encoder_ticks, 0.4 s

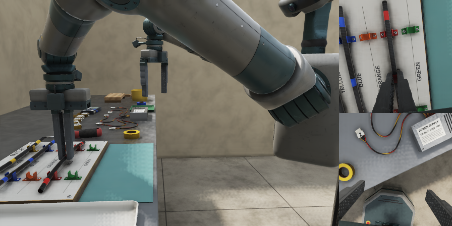R joints 107 11 -82 82 -75 103 -106, 603 13 148, 0 0 -100, 0 -100 0, 128. L joints -36 126 26 99 117 -72 -31, 564 472 36, 0 0 -100, -83 -56 0, 9. Torso joints 528. Camera 40 837 263, 50 -84 -20, -86 -51 0
3267,2177,1116,2981,1198,3224,838,128,1634,3487,2349,3174,3378,1234,1690,9,528

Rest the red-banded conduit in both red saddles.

3267,2177,1116,2981,1199,3224,838,128,1623,3484,2346,3179,3370,1249,1694,20,528
